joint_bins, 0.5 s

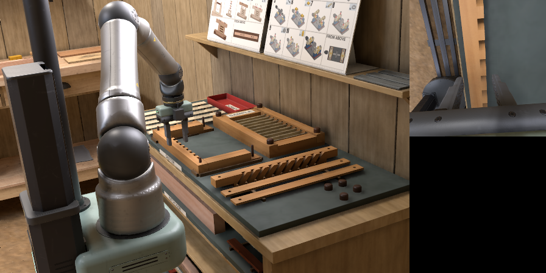R joints -73 45 -21 88 19 51 134, 343 496 71, 0 -1 -100, 100 2 0, 47. Torso joints 480. Base. Camera -215 -1044 640, 37 87 -33, 91 -42 -8

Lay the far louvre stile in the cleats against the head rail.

152 103 138 148 111 127 54 108 128 128 128 128
